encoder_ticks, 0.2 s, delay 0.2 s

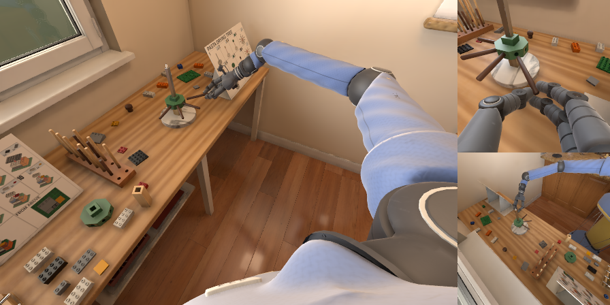R joints 70 50 -73 72 -50 24 141, 991 -304 91, 34 72 -61, 89 -45 -3, 0, tips 0 -11 176, 15 13 178, -15 2 175. Torso joints 586. Base. Camera 128 -39 687, 59 -26 -76, -40 -91 0
2842,2614,1223,2870,1484,2317,3657,0,0,-11,176,15,13,178,-15,2,175,586,0,0,2048

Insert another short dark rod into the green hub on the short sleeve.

2838,2610,1229,2876,1488,2314,3661,0,0,-1,171,15,-5,169,-15,-1,173,586,0,0,2048
